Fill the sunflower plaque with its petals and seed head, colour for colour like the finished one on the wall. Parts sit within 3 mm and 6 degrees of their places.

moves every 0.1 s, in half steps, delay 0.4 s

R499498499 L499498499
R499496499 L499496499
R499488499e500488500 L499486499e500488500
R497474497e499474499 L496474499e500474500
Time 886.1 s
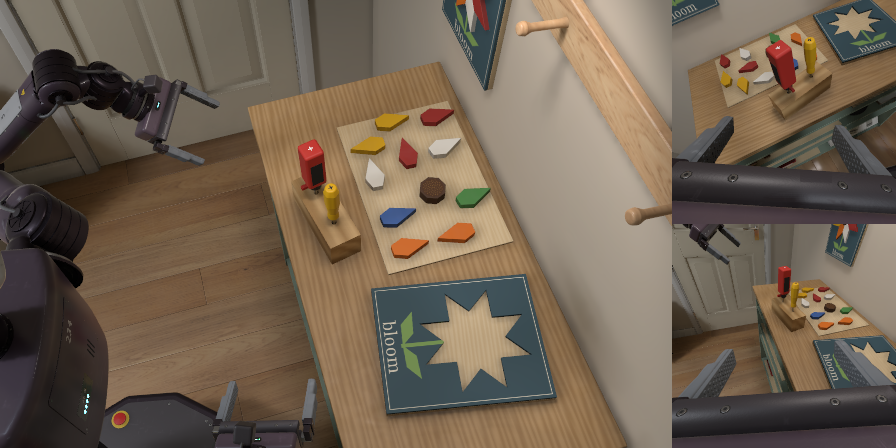C559 R465757336508539592599486497110e414764221 L427768464577564500480524405110e317765443

R496462499e500464500 L496464499e500464500
R496454499e503460503 L497454497e502458504
R499448499e506458503 L499446499e503454506
R499452499e504458501 L499450499e502454504
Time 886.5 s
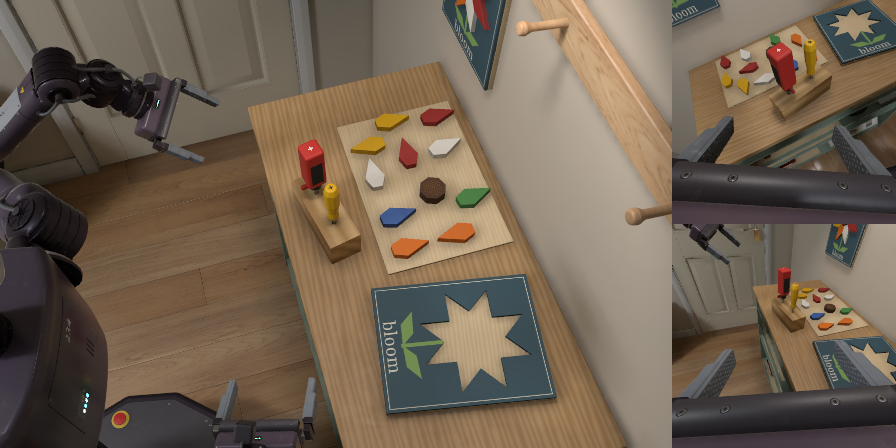C559 R465755336508539592599486497110e415763222 L427766464577564500480524405110e317764444

R499456499e501460501 L499456499e501458501
R497460497e500458500 L499458499e500460500
R497460497e500460500 L499458499e500458500
R497458500e501460501 L499458499e500458500
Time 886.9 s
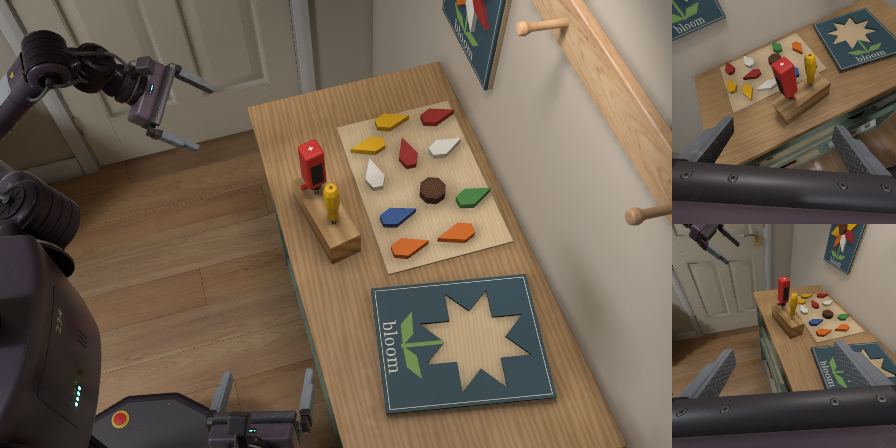C559 R465744336508539592599486497110e415754222 L427755464577564500480524405110e318755444

R497458500e500458500 L499458499e500458500
R499458499e500458500 L497460500e500460500
R497456497e500458500 L496456499e501458501
R497454497e501458501 L497454497e501456501
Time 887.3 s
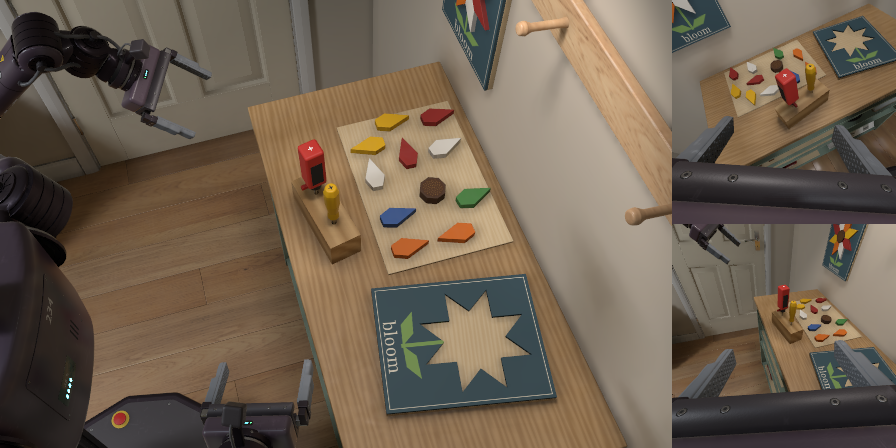C559 R465735336508539592599486497110e415745222 L427746464577564500480524405110e318746444

R497456497e501456501 L499454499e501456501
R499456499e500456500 L499456499e500456500
R499458499e500456500 L499458499e500456500
R499464499e499458499 L497464497e497460497
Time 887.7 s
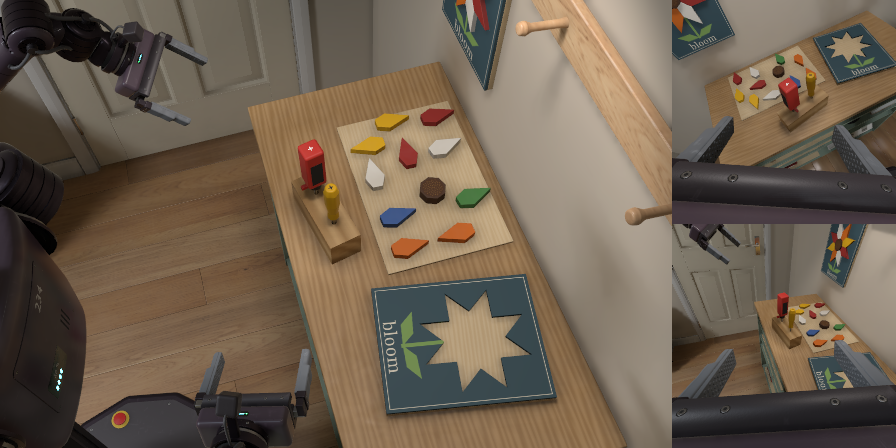C559 R465726336508539592599486497110e415735222 L427737464577564500480524405110e318736444

R496476499e496468499 L497474497e497470494
R496486499e497484500 Le500484497
hold
L497498500
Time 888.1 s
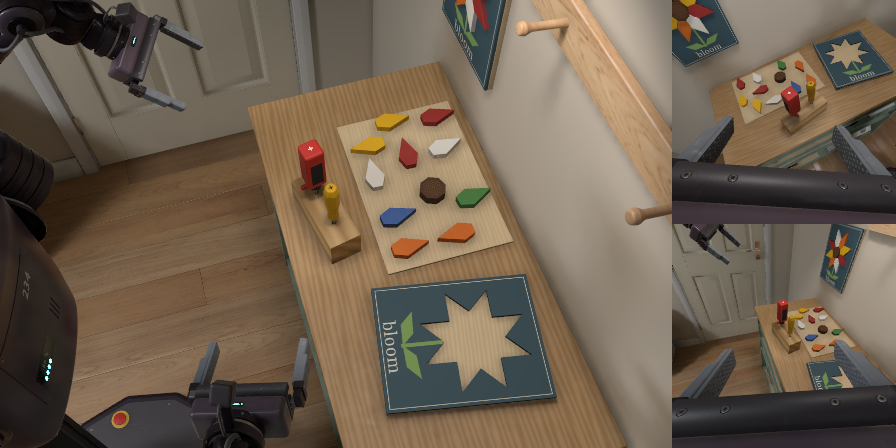C559 R465716336508539592599486497110e415726222 L427728464577564500480524405110e318727444

hold
hold
hold
R497498497 B504504495
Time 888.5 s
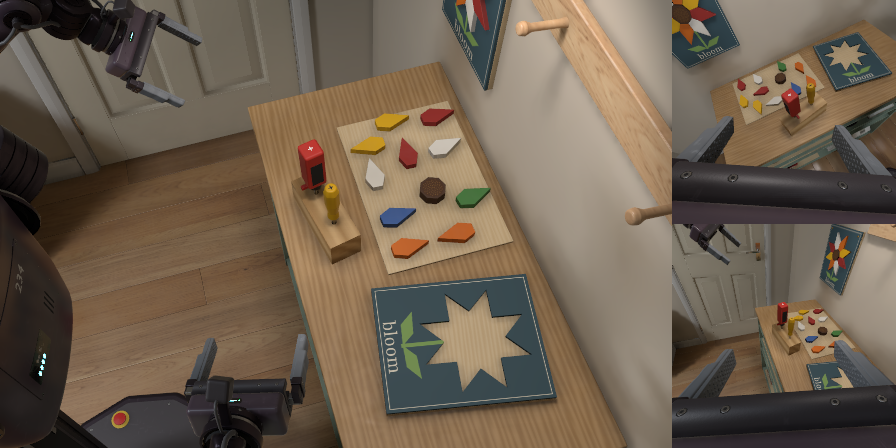C559 R465714336508539592599486497110e414721221 L427726464577564500480524405110e317723443

B512511483
B523521468
B533529455
B540535446
B543538441
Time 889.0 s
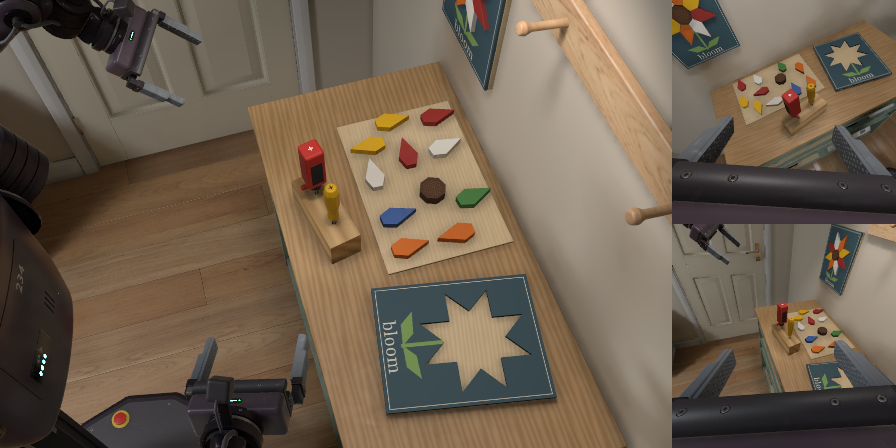C559 R465714336509539592599486496110e414721222 L428725464577564499479524405110e318723444

B543538441
B540535446
B533529454
B524521466
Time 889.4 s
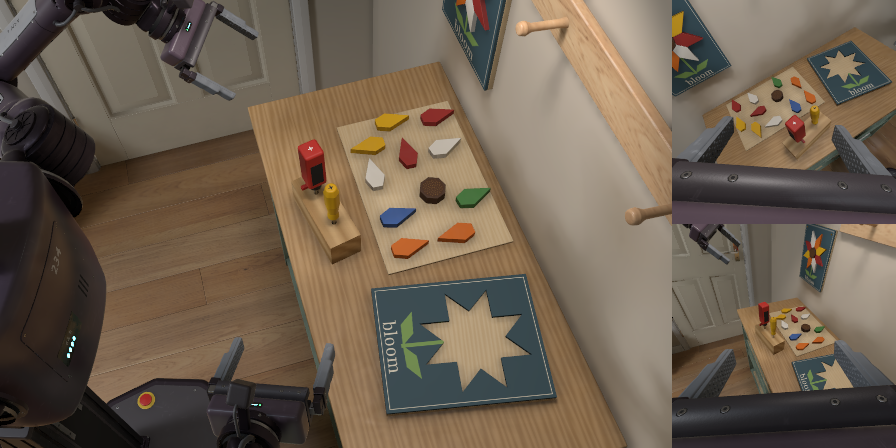C559 R476714334520539590598486484110e412721228 L456725466576564490467524409110e345723461

B514512481
hold
hold
hold
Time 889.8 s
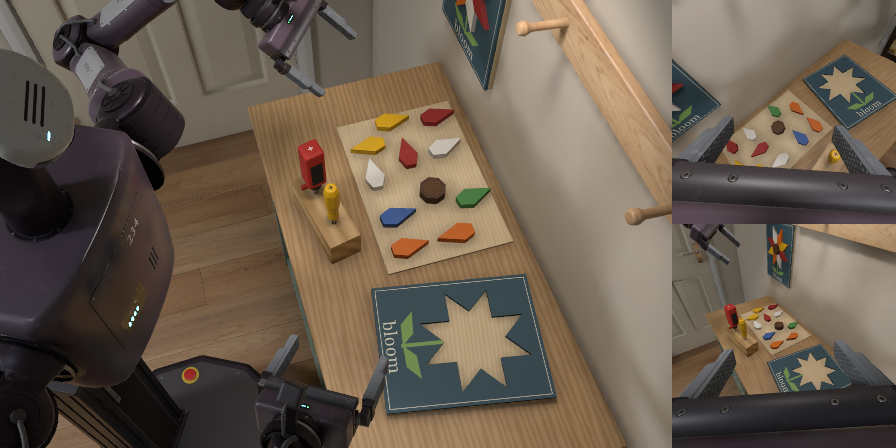C559 R492715332535539585594487468110e409721236 L494726465573565477452523415110e382723477

hold
L507502501
hold
hold
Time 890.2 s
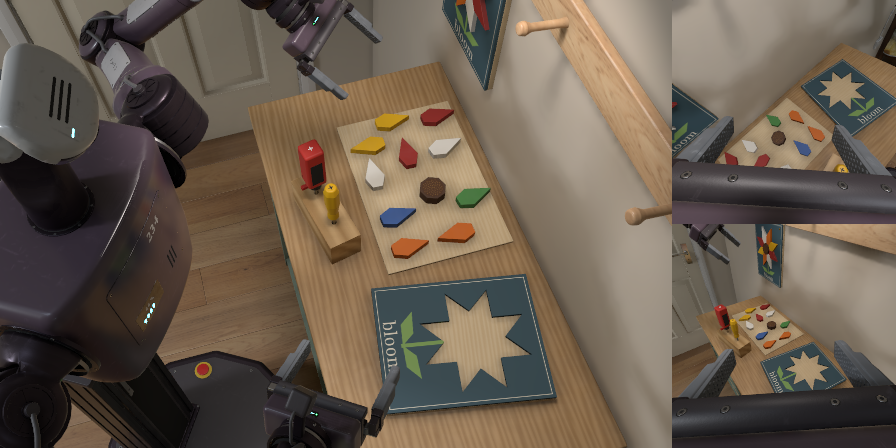C559 R494714330538539584593486465110e408721238 L500725463572564475450524417110e389723479

hold
hold
hold
L510514495499492501460e494492500
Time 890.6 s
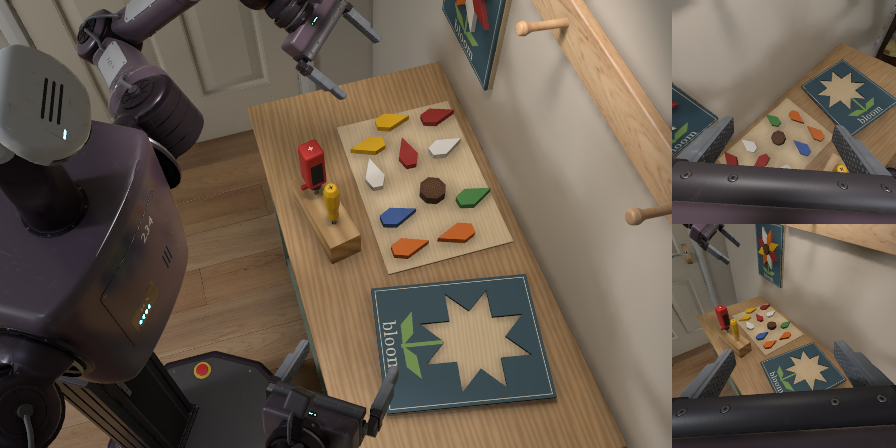C559 R494714330538539584593486465110e409721238 L501725463572564475450524417110e390722480

L525534491497484500460e484484496
L535548486496478499460
L539558484494472500500
L546568483494468500460
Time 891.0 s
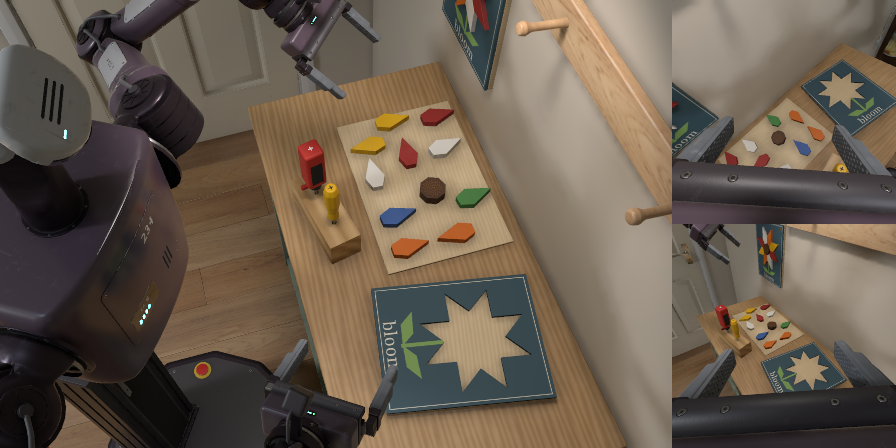C559 R494714330538539584593486465110e409721238 L500725463572564475450524417110e390723480

L550576481494466500472e533504517
L552578480493464499500e543504521
L552578480491464498500e552498523
L550578481493464499500e565494530
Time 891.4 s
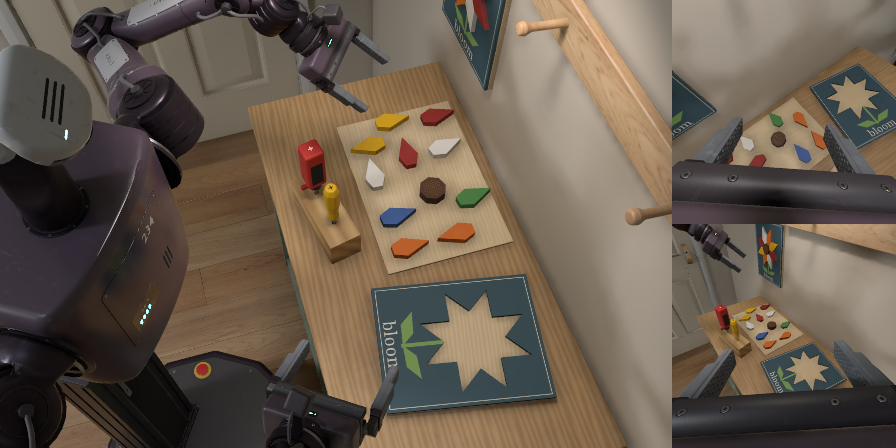C559 R494714330538539584593486465110e409721238 L508736461575564485464520409083e389721480

L550580481494464497500e580492531
L550580481494464497500e599474534
L546580483494466497500e627438533
L545580484494466497500e655422524
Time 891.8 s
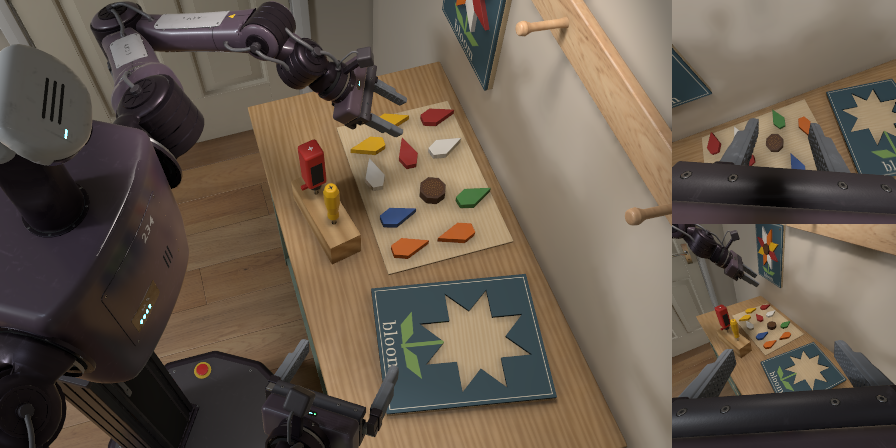C559 R494714330538539584593486465110e409721238 L520753456577564501489515402055e397721484

L545580481494468497500e675430499
L546576483496468496500e683442470
L543576483497470494500e675466444
L542578481497470494500e651504428
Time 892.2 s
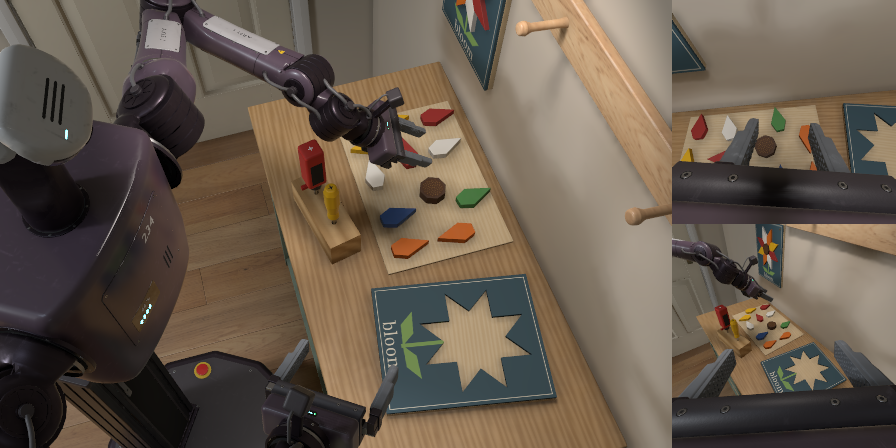C559 R494714330538539584593486465110e409721238 L531771452575564518515510402055e419714491

L540582480494470495500e627534421
L536584482493472496500e600550418
L536580484496474496500
L526576486497478497500
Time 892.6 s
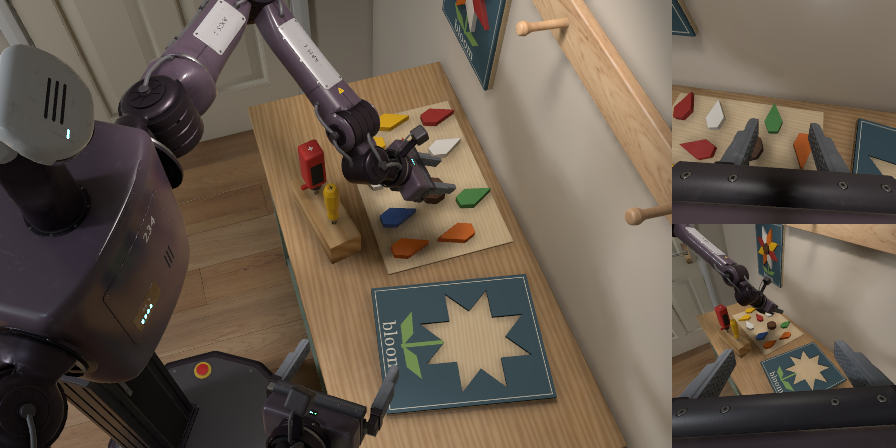C559 R494714330538539584593486465110e409721238 L542789449571562534539506408055e457702486

L517568491497484497500
L508552497499492499500
L501538499
L497520500
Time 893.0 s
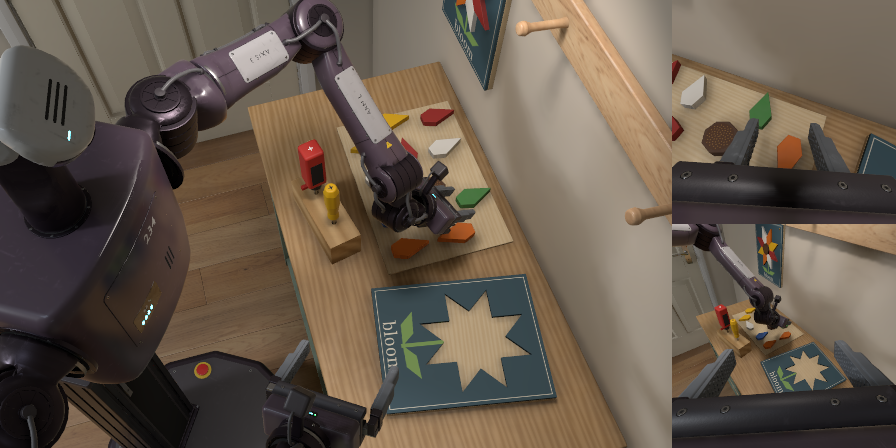C559 R494714330538539584593486465110e409721238 L551808445564561546557502418055e480711469

hold
hold
hold
hold
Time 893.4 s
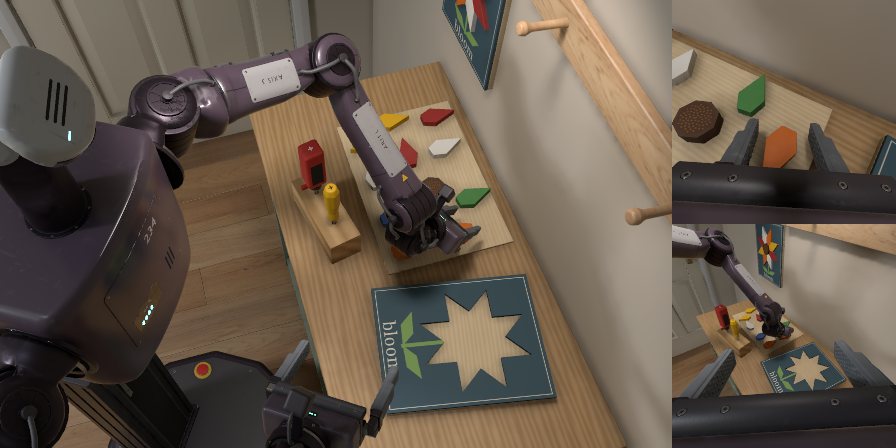C559 R494714330538539584593486465110e409721238 L554820444561561550564500423055e485720460

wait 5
L497496500
hold
hold
hold
L499512501500498500500
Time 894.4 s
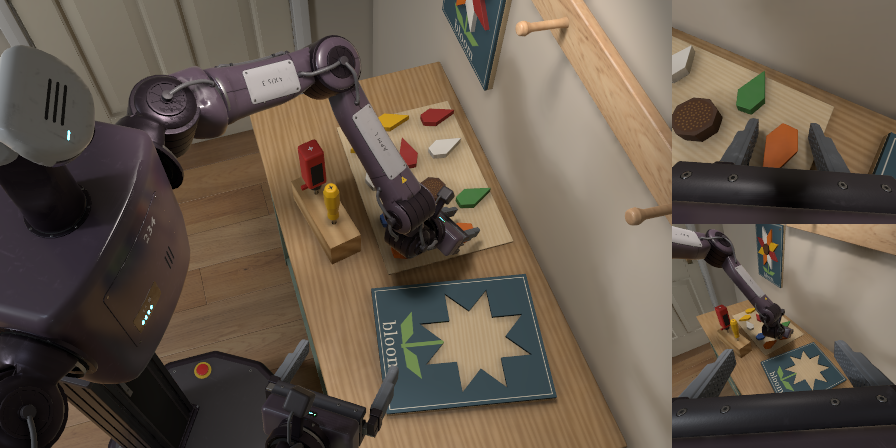C559 R494714330538539584593486465110e409721238 L554821444561561550563500423055e485720460

L500526500
L500528500
L499524499500500500460
L497520500499500501460
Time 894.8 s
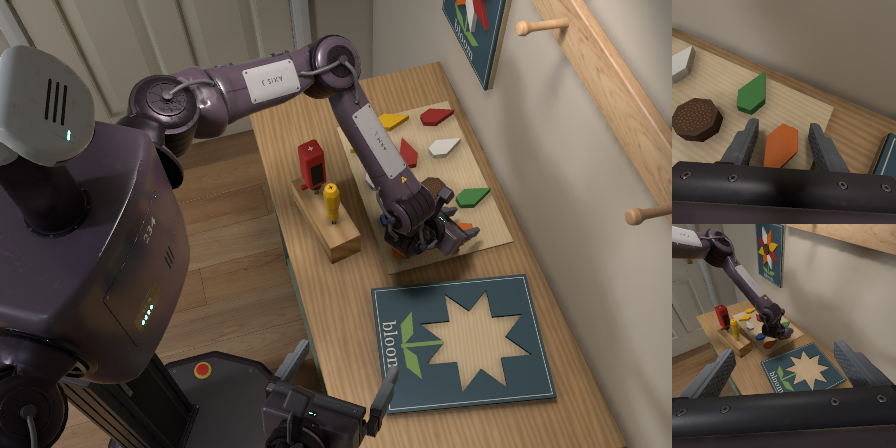C559 R494714330538539584593486465110e409721238 L554821444561561550563500423055e485720460

L497514500497500500460
hold
hold
L497498500501500499460
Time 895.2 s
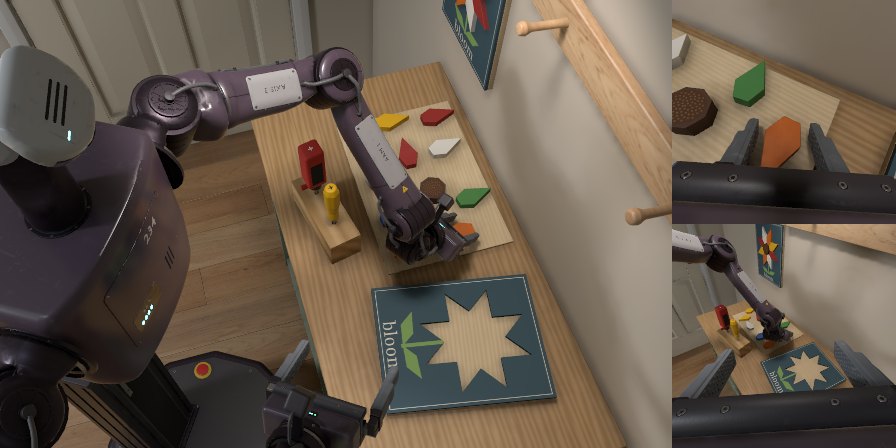C559 R494714330538539584593486465110e409721238 L554828444560562551564500423055e486724457

L497498500501500499490
L497498500500500500490
L499498501500500500490
L500498500
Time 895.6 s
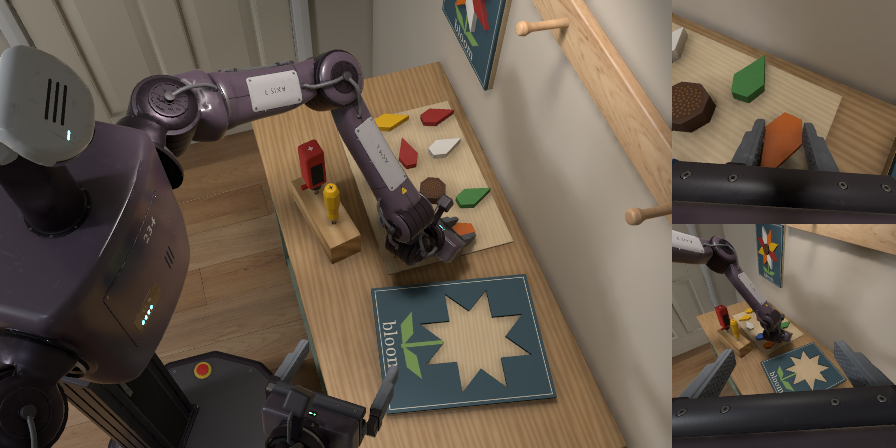C559 R494714330538539584593486465110e409721238 L554829444560562550564500423041e486724456

hold
hold
L497480500
L497460497500502500500
L495444485500506500500
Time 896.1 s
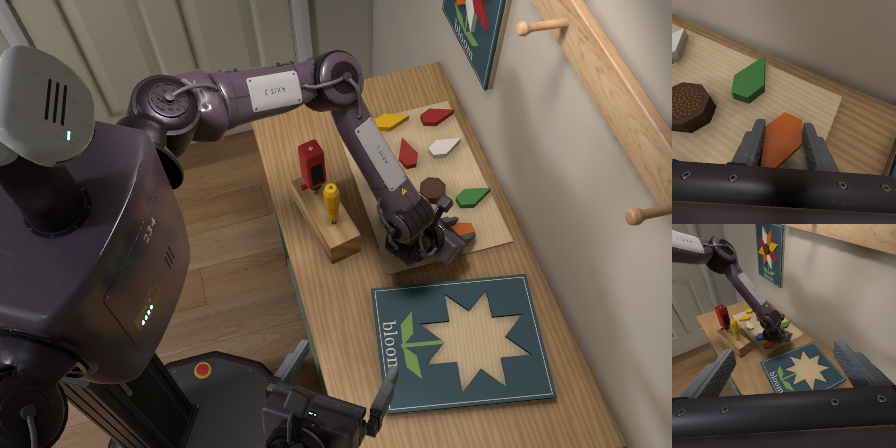C559 R494714330538539584593486465110e409721238 L554829444561562550564500423041e486724456

L492436468500510500500e499470516
L486440438500518500500e505472507
L484452411500526500500e510480495
L480468397501530499500e516488482
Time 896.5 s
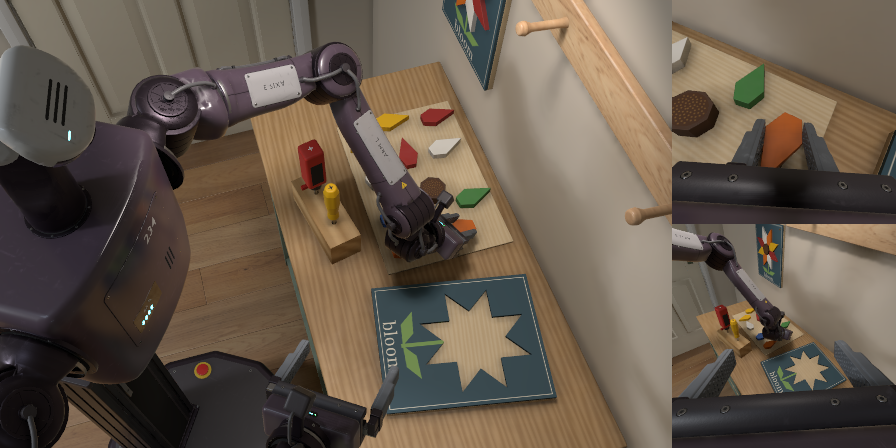C559 R494714330538539584593486465110e409721238 L554823443561562550563500422041e485722458

L477480392501532499500e520492472
L476490391500532500500e527492465
L477498392500534500500
L479510393500534500500
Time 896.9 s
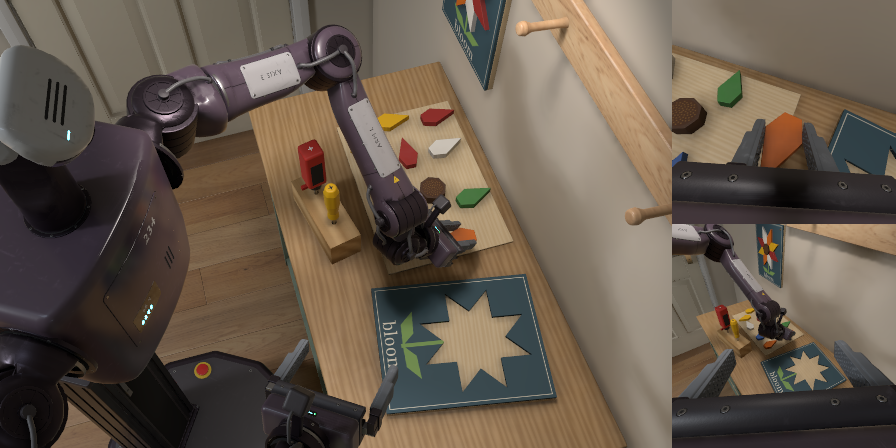C559 R494714330538539584593486465110e409721238 L551812428568562539550500413041e485716461

L479518396500532500500
L481530414500526500500
L486538435500520500500
L489542465
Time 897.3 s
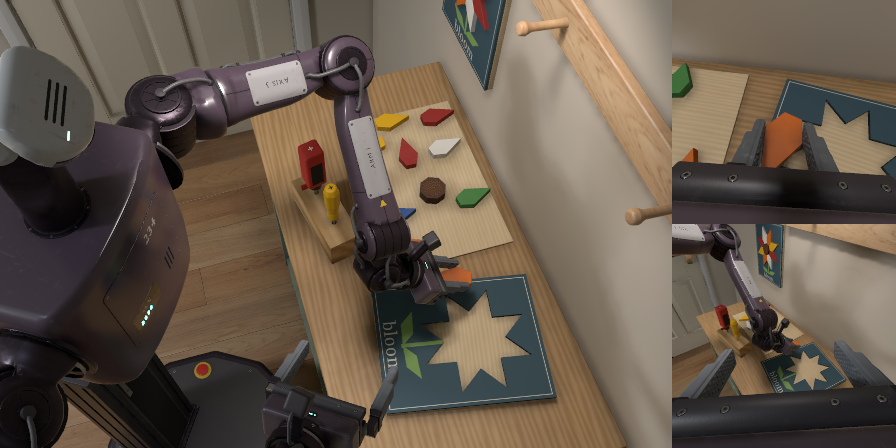C559 R494714330538539584593486465110e409721238 L546811404576561521527500404041e490714454

L494536489497504500500
L497520500
hold
hold
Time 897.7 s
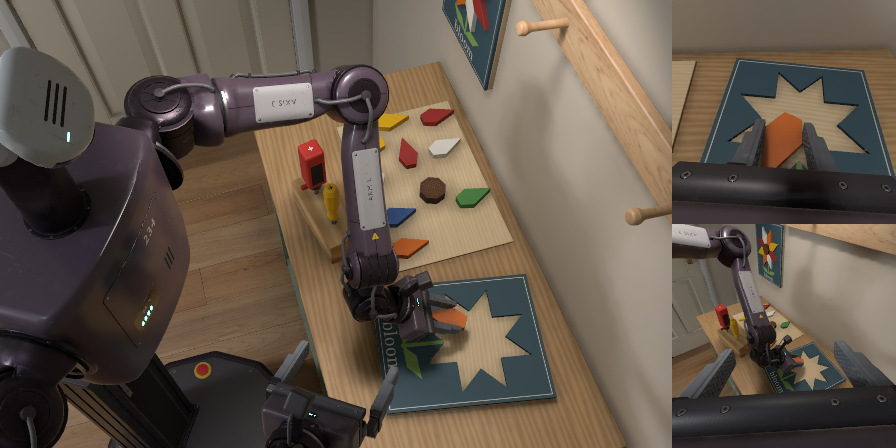C559 R494714330538539584593486465110e409721238 L543818387579561508509501400041e496715440

hold
hold
hold
hold
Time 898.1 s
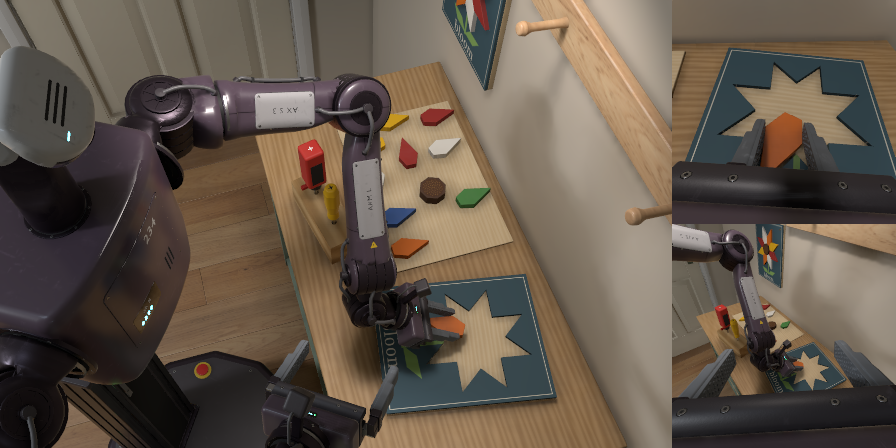C559 R494714330538539584593486465110e409721238 L543822386579561506508500400041e496717437

hold
hold
L497500503
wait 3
L500500500
L500504500
L499506501
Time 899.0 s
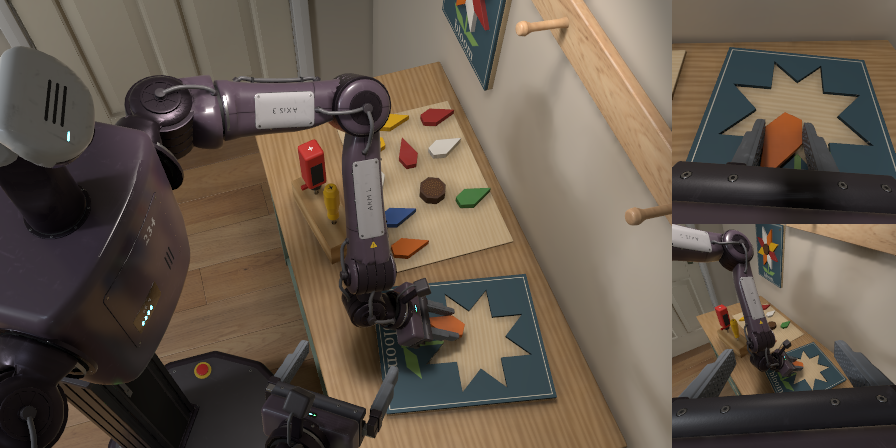C559 R494714330538539584593486465110e409721238 L542822386579562506508500400041e496717437

L499508501
L499508501
L499508501
L499508501
L497508500
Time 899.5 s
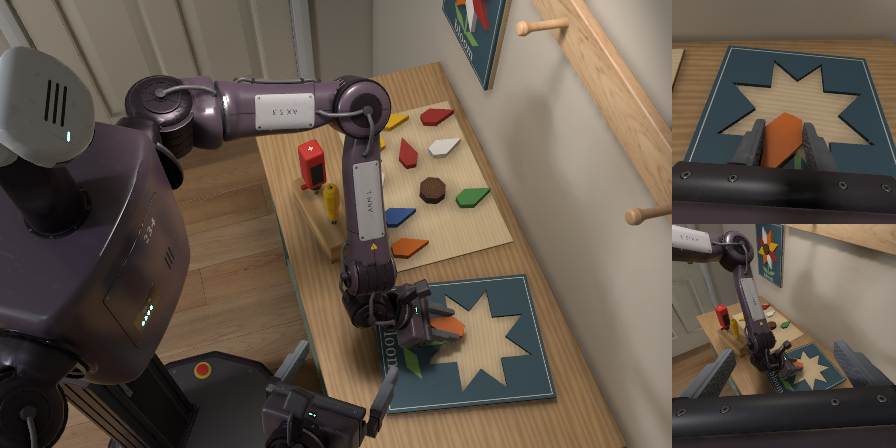C559 R494714330538539584593486465110e409721238 L543823386579562506508500400041e496717436

L496508502
L494506503
L493506505
L494506503
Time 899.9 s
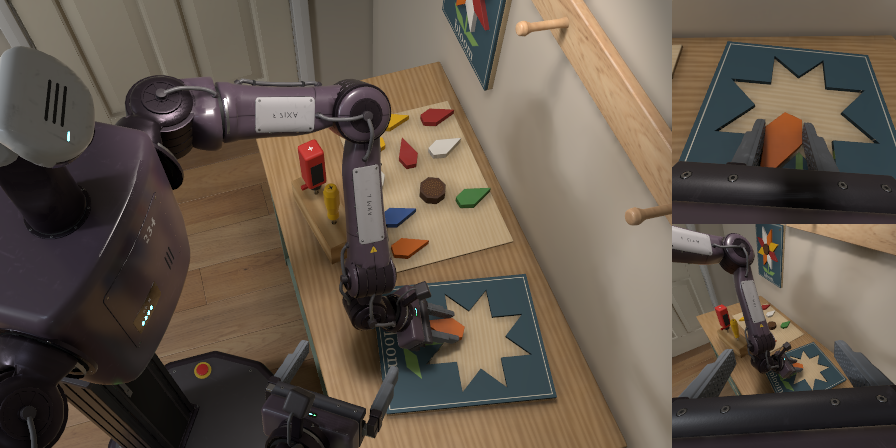C559 R494714330538539584593486465110e409721238 L543826386579561506508500400041e496719435

L497504500
hold
L499502501500500500500
hold
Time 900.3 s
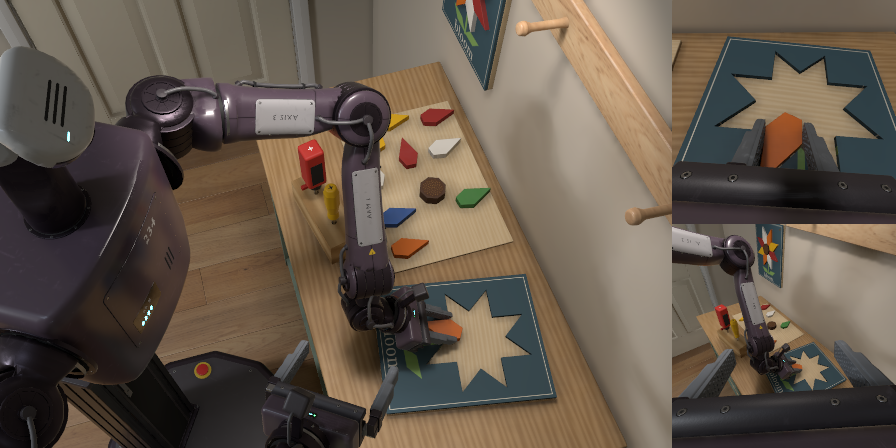C559 R494714330538539584593486465110e409721238 L542827387579562506508500400041e496720434

hold
L499498501
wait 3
L499500501500500500510
L499500501500500500508
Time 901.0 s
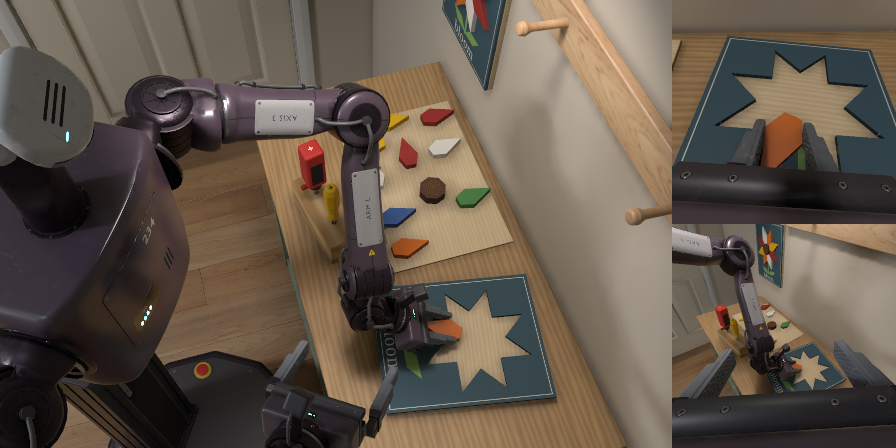C559 R494714330538539584593486465110e409721238 L542828386579561507508500400041e496720434

hold
hold
hold
hold
L499490501
